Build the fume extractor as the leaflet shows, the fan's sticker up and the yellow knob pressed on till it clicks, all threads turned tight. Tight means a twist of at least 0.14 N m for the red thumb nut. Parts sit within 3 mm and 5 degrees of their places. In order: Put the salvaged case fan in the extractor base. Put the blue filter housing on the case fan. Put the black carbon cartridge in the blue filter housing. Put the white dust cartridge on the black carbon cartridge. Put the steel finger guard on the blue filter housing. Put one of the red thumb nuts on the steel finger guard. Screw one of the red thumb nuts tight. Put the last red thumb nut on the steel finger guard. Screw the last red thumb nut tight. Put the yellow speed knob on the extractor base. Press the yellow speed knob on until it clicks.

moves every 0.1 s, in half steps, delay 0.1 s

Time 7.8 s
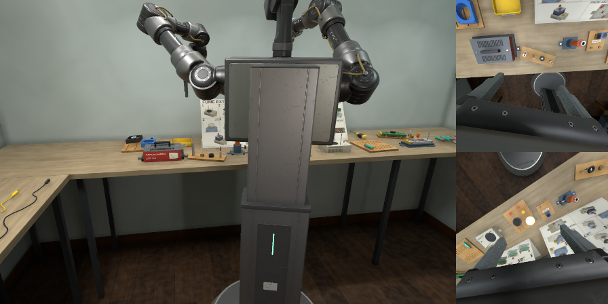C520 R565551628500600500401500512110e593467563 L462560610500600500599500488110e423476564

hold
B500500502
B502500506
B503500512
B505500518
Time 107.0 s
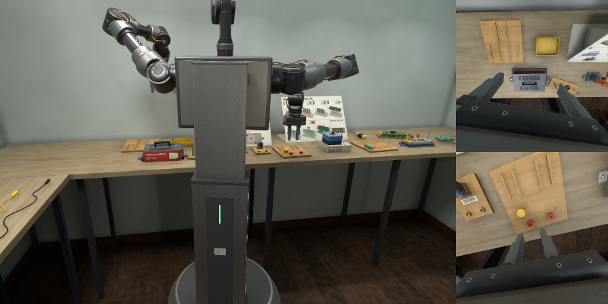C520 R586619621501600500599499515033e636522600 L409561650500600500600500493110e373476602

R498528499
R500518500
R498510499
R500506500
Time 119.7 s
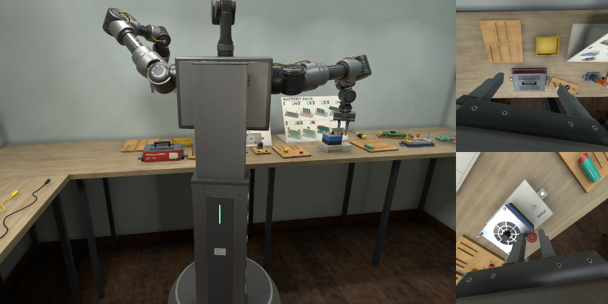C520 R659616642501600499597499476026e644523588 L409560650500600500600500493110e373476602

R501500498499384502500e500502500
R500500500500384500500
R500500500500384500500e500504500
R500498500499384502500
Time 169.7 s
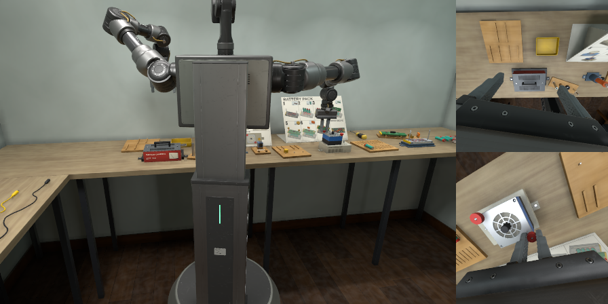C520 R638617657500600500401500512017e638527599 L409560650500600500600500493110e372475602

R501498498500616500500
R501498498500608500510e503508499
R501498498500570500509
hold
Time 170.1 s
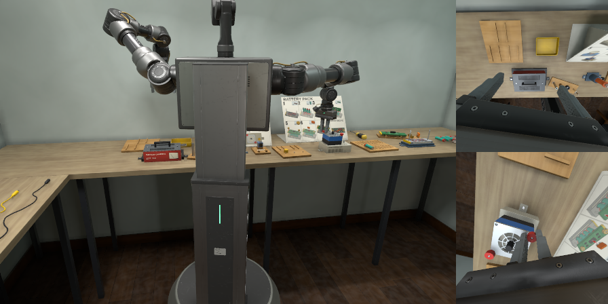C520 R638617657500600500441500580017e638529599 L409560650500600500600500493110e373476602

hold
R498498499500492500500
R500500500500454500500
R500500500500412500500
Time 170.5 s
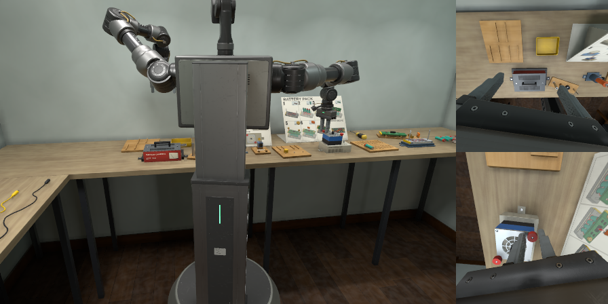C520 R638617656500600500449500586026e638529599 L409561650500600500600500493110e373476602

R500500500500388500500
R497498501500382500500e493478506
R497500501500384500500
R500498500500384500500
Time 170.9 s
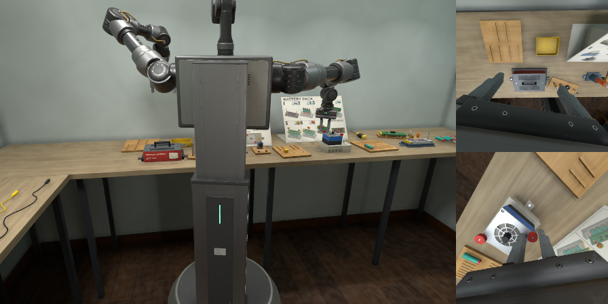C520 R639617656500600500405500532026e638526599 L409560650500600500600500493110e373476602

R501500498498384499500
R501500498498384499500
R499500502500384500500
R500498500500384500500e501496498
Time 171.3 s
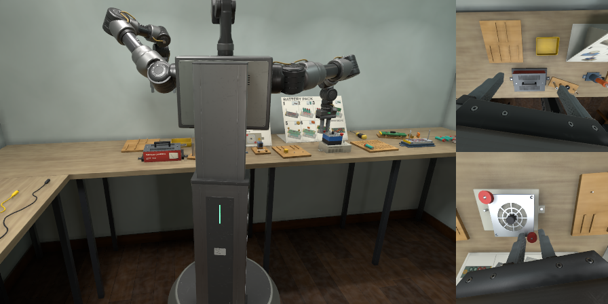C520 R638617656500600500408500461026e637523600 L409560650500600500600500493110e373476602

R500498500500384500500
R500500500500382500500e500502500
R499500502500382500500
R501500498500384500500e500502500
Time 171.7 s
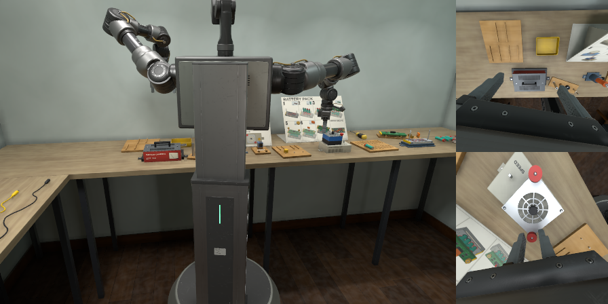C520 R638616657500600500477500403026e636522600 L409560650500600500600500493110e373476602

R500498500500382500500
R501500498500384500500e503506497
R500500500500384500500
R501502498500384500500e503508497
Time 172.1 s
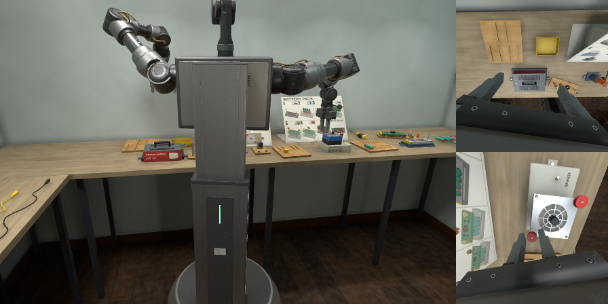C520 R638617657500600500548500412026e636522600 L409560650500600500600500493110e373476602

R499500502500384500500
R500500500500384500500e500502500
R500498500500384500500
R501498498500384500500e500502500
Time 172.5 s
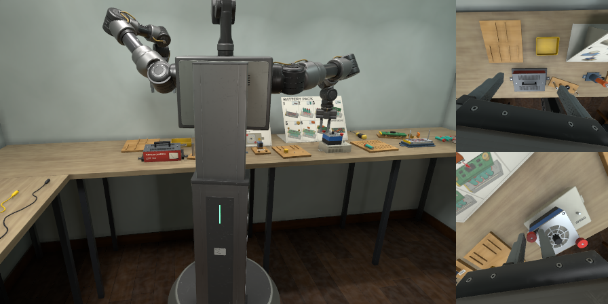C520 R638617657500600500599500486026e636523601 L409560650500600500600500493110e373476602

R500498500500382500500
R500500500500384500500e500502500
R499500502500382500500
R500500500500384500500e500502500
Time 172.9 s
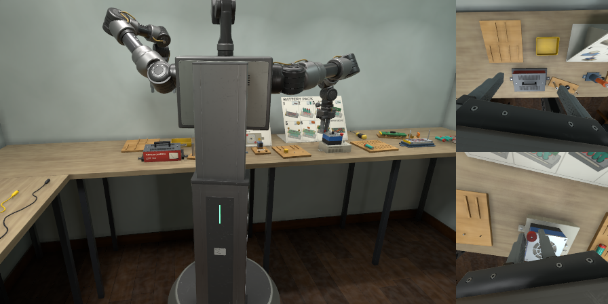C520 R639617657500600500583500556026e636522600 L409560650500600500600500493110e373476602

R500500500500384500500
R501500498500392500500
R500498500500430500500
R498500499499472502500
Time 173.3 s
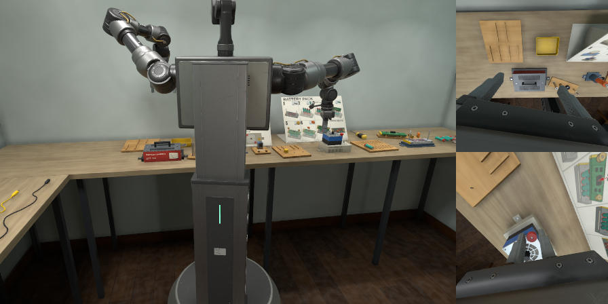C520 R639617657501600500506500600026e636521600 L409560650500600500600500493110e373476602

hold
R501500498500500500473
hold
hold
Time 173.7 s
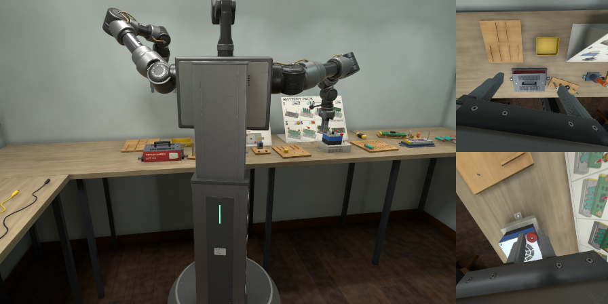C520 R638617657500600500493500600026e636521601 L409560650500600500600500493110e373476602

hold
hold
hold
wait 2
R500500500500546500500
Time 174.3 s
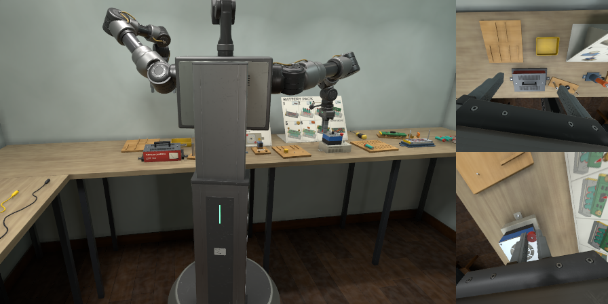C520 R638617657500600500494500600017e636521600 L409560650500600500600500493110e373476602

R500500500500594500500
R500500500500616500500
R500500500500616500500
R500500500500616500500
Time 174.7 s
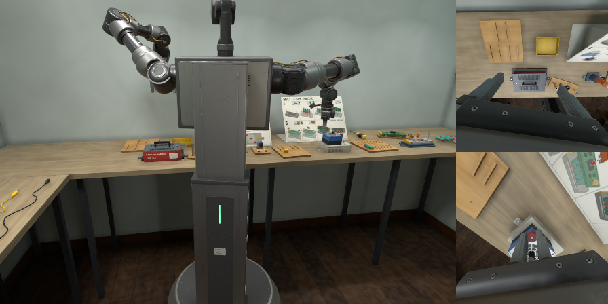C520 R638617657500600500545500589017e637523600 L409560650500600500600500493110e373476602

R500500500500614500500
R500500500500616500500
R500500500500616500500e503502499
R500500500500616500500
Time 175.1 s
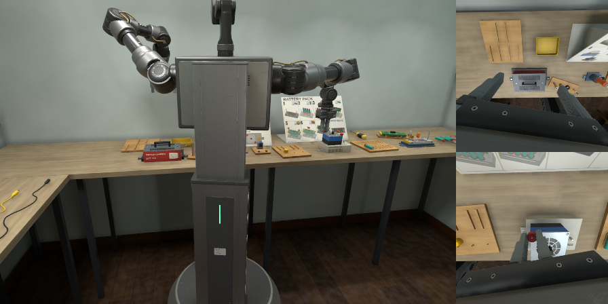C520 R638617657500600500596500528017e637527599 L409560650500600500600500493110e373476602

R500500500500616500500e503498499
R500500500500618500500
R500500500500618500500e500498500
R500498500500616500500e503496499
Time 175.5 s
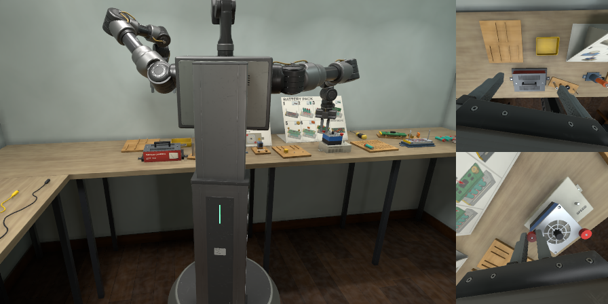C520 R638617657500600500585500447017e637528599 L409561650500600500600500493110e373476602

R500498500500616500500e503494499
R500498500500616500500e500496500
R500498500500616500500
R501498498500616500500e501498498
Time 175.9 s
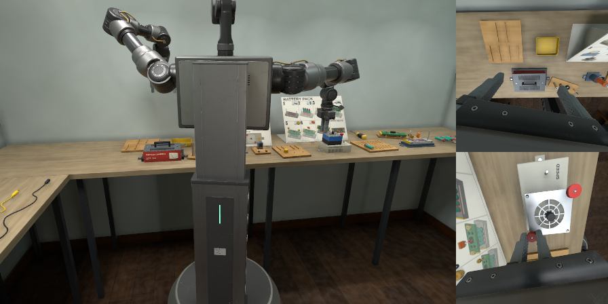C520 R638617657500600500518500402017e637527599 L409560650500600500600500493110e373476602

R501498498500618500500
R501498498500616500500e500494500
R500498500500616500500 Le500500500
R500498500500618500500e500496500
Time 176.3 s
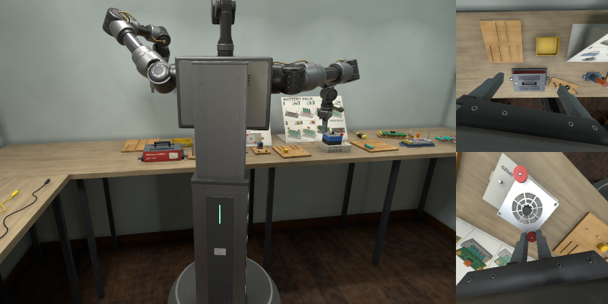C520 R638617657500600500440500420017e638527599 L409560650500600500600500493110e373476602

R500498500500616500500
R500498500500616500500e500496500
R501498498500616500500e497494501
R501498498500616500500e497494501
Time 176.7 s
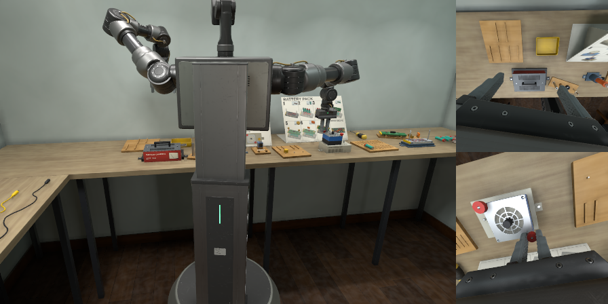C520 R638617657500600500402500481017e638528599 L409560650500600500600500493110e373476602

R501498498500616500500
R501498498500616500500e501510498
R500498500500608500510
R500498500500570500509
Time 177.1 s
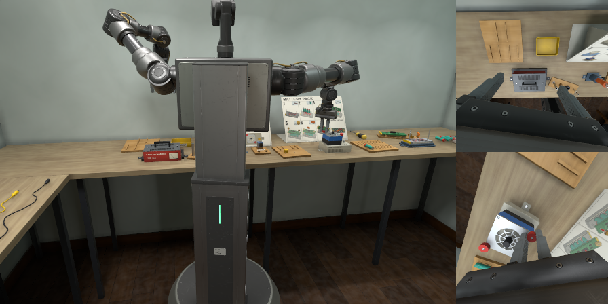C520 R638617657500600500426500568017e638528599 L409560650500600500600500493110e373477601

R500498500500530500500
R500500500
R500500500500492500500
R500500500500452500500
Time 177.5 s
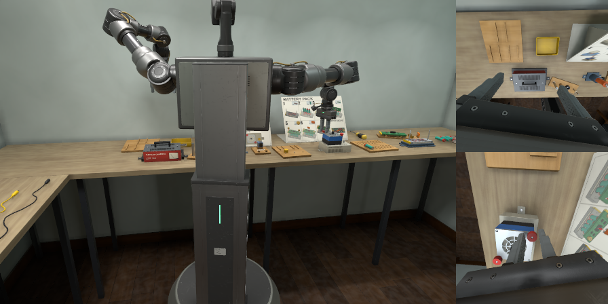C520 R638617657500600500451500587027e638529599 L409560650500600500600500493110e373477602

R500500500500410500500e499484502
R498500499500388500500
R498500499500384500500
R500500500500384500500
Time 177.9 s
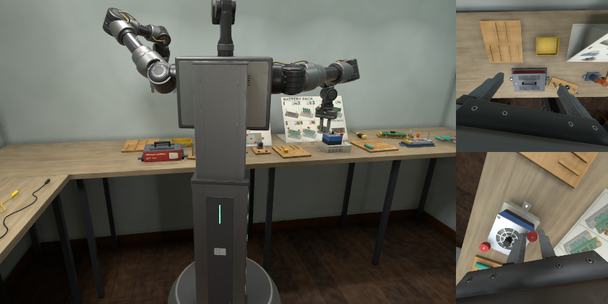C520 R639617657500600500420500560026e638527599 L409560650500600500600500493110e373476602

R500500500500384500500e497480503
R501500498500384500500
R500498500500384500500
R500498500500384500500
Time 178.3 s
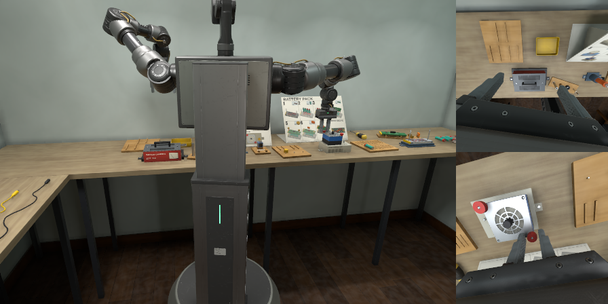C520 R638617657500600500405500470026e637523600 L409560650500600500600500493110e373476602

R500500500500384500500e500500500
R500500500500384500500
R501500498500384500500e500504500
R499498502501384498500
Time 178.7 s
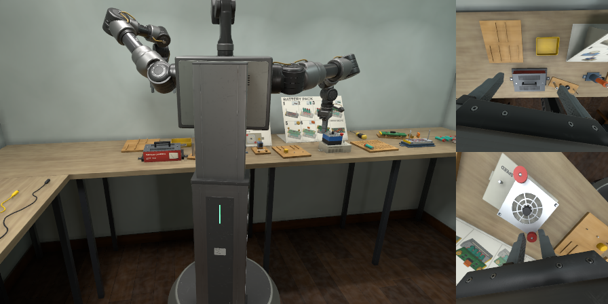C520 R638617657500600500448500414026e637523600 L409561650500600500600500493110e373476602

R500500500501384498500e500502500
R500498500500384500500
R501500498500384500500e500500500
R500500500500382500500
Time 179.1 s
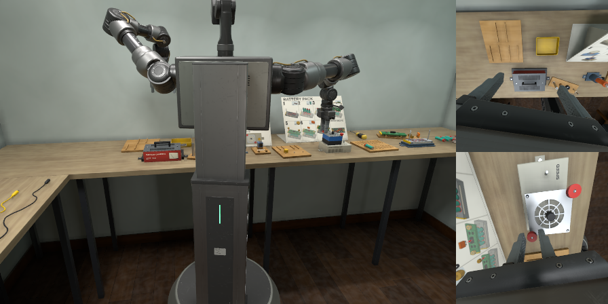C520 R638617656500600500538500407026e636522600 L409560650500600500600500493110e373476602

R500500500500384500500e503508497
R500500500500386500500
R501500498500384500500e500502500
R498500499500384500500
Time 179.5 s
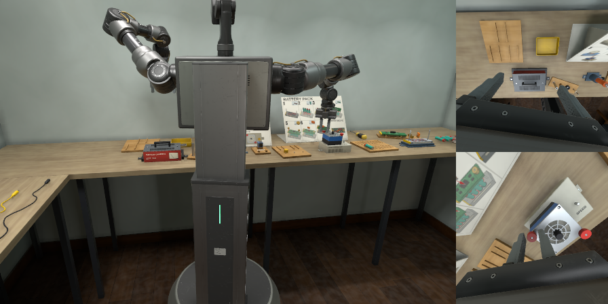C520 R639617657500600500594500466026e637523600 L409560650500600500600500493110e373476602

R500500500500384500500e500500500
R500498500500384500500
R501500498500384500500e503506497
R500500500500384500500
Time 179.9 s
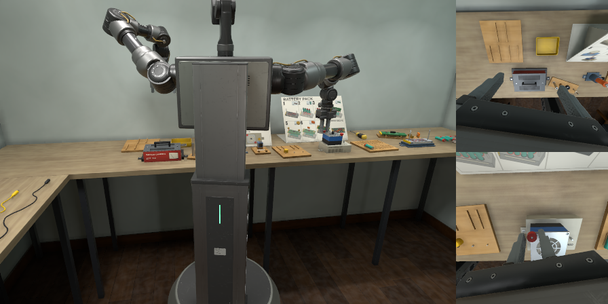C520 R639617657500600500589500546026e636522600 L409561650500600500600500493110e373476602

R501502498500384500500e500500500
R499498502500382500500
R500498500500392500500
R500498500500430500500
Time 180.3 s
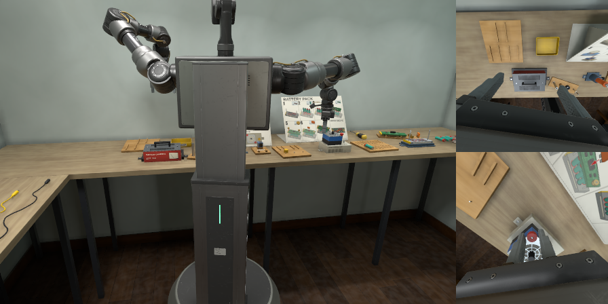C520 R639617657500600500535500594026e636522600 L409561650500600500600500493110e373476602

R500500500500472500500
R500500500
R500500500500500500473
hold
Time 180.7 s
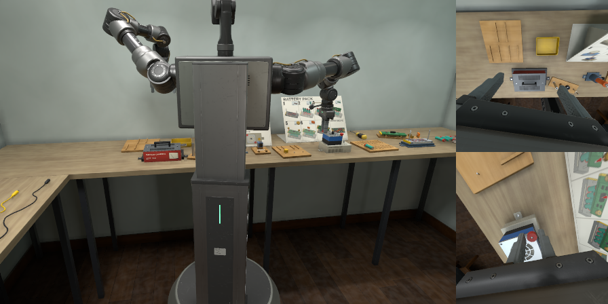C520 R639617657500600500494500600026e636520601 L409560650500600500600500493110e373476602

hold
hold
hold
hold
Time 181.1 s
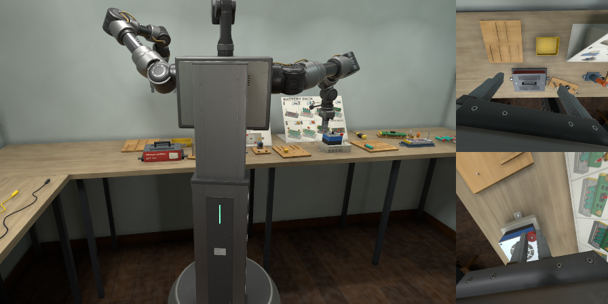C520 R639617657500600500494500600017e636520601 L409560650500600500600500493110e373476602

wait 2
R500500500500546500500
R500500500500592500500
R500500500500616500500
R500500500500618500500
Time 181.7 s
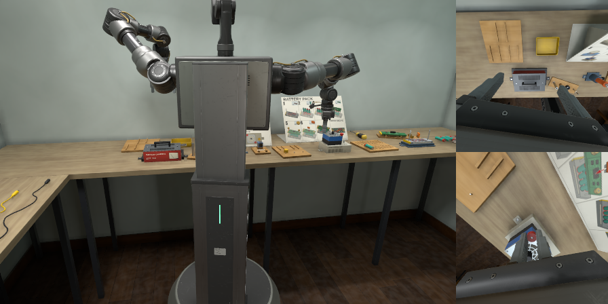C520 R639617657500600500524500597017e636522600 L409560650500600500600500493110e373476602

R500500500500618500500
R500500500500616500500
R500500500500616500500
R500500500500616500500e500504500
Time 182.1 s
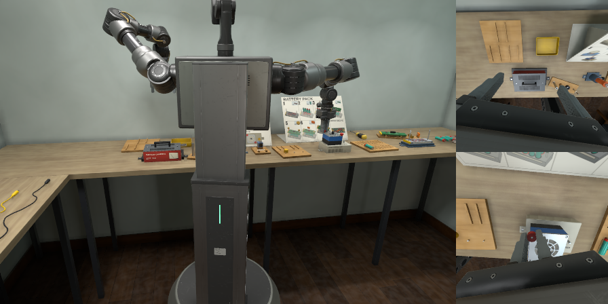C520 R638617657500600500593500537017e637526600 L409560650500600500600500493110e373476602

R500498500500616500500
R500498500500616500500e503500497
R500498500501616498500e503500497
R500498500501616498500e497496501
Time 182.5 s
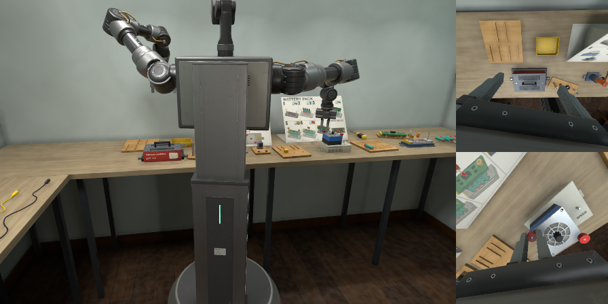C520 R638617657500600499590500457017e637527599 L409561650500600500600500493110e373476602

R502498501500618500500
R502498501500616500500e503496499
R502498501500616500500
R502498501501616498500e503498497
